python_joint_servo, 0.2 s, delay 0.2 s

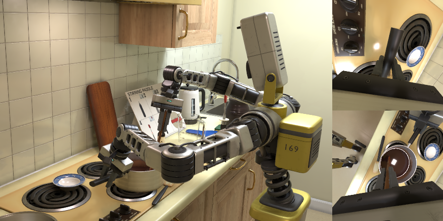R joints 105 -7 -80 72 -77 87 -54, 397 164 241, 2 27 -96, 70 69 21, 9. L joints 67 80 -68 109 -108 70 122, 465 402 93, 41 4 -91, 91 2 41, 23. Torso joints 467. Base. Camera -375 1341 673, 52 -81 -25, -83 -55 4
right.servo_j([1.824, -0.119, -1.392, 1.258, -1.347, 1.511, -0.945])
right.gripper.move(0.009)
left.servo_j([1.166, 1.400, -1.182, 1.906, -1.886, 1.230, 2.132])
left.gripper.move(0.023)
torso.move(0.467)
base.move(0.000, 0.000, 0.000)

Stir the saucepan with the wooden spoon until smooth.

right.servo_j([1.818, -0.188, -1.400, 1.143, -1.375, 1.477, -1.000])
right.gripper.move(0.000)
left.servo_j([1.166, 1.399, -1.182, 1.906, -1.887, 1.229, 2.137])
left.gripper.move(0.017)
